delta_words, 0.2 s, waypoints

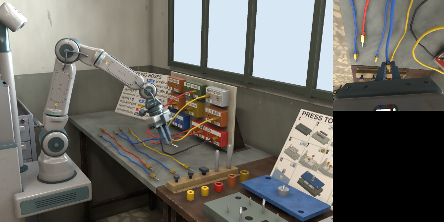R 7 498 1410, 37 92 -15, 60 -12 79, 15. Base. Camera 611, 0 25 97, 100 0 0

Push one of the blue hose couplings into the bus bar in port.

R up 5 away 1 tipaway 1 ccw 1 close 15 B500500500
